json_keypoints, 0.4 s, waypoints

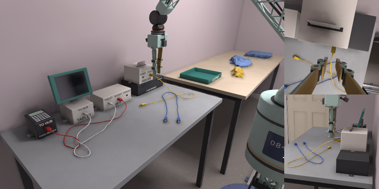R -7 -780 993, 0 1 -100, -100 -5 0, 31. Camera 1011 -2 1358, -69 -61 -39, -67 74 1
{"arm": {"points": [-7.0, -781.6, 1113.2, 18.1, -778.9, 993.2, -32.8, -781.6, 993.3]}}

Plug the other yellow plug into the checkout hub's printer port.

{"arm": {"points": [34.1, -711.7, 1099.5, 56.2, -699.2, 979.5, 9.9, -720.4, 979.5]}}
